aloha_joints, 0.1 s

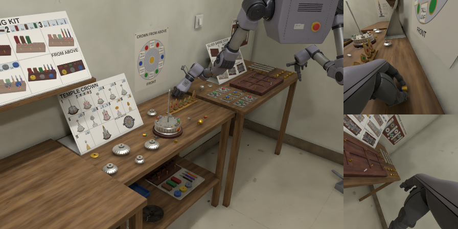R joints -34 8 138 149 63 -155, 308 -283 188, 12 -38 -92, 92 -30 25, 96, tips 15 -12 123, 26 105 124, 5 106 125, -16 106 122, -40 102 103. L joints 19 10 41 -31 -74 164, 430 513 13, 35 34 -88, 81 -58 9, 5, tips 16 -32 125, 22 -61 126, 5 -43 74, -11 -40 66, -27 -38 59. Torso joints 660. Base. Camera -1541 937 888, 87 -18 -45, -18 -98 5
[0.324, 0.174, 0.712, -0.546, -1.289, 2.855, 0.05, 0.016, -0.032, 0.125, 0.022, -0.061, 0.126, 0.005, -0.043, 0.074, -0.011, -0.040, 0.066, -0.027, -0.038, 0.059, -0.600, 0.138, 2.402, 2.598, 1.100, -2.705, 1.00, 0.015, -0.012, 0.123, 0.026, 0.105, 0.124, 0.005, 0.106, 0.125, -0.016, 0.106, 0.122, -0.040, 0.102, 0.103, 0.660, 0.000, 0.000, 0.000]

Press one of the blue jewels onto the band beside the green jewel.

[0.324, 0.173, 0.709, -0.546, -1.286, 2.856, 0.01, 0.015, -0.037, 0.125, 0.021, -0.057, 0.126, 0.005, -0.043, 0.074, -0.011, -0.040, 0.065, -0.027, -0.038, 0.060, -0.600, 0.139, 2.402, 2.598, 1.101, -2.704, 1.00, 0.015, -0.012, 0.123, 0.026, 0.105, 0.124, 0.005, 0.106, 0.125, -0.016, 0.106, 0.122, -0.040, 0.102, 0.103, 0.660, 0.000, 0.000, 0.000]
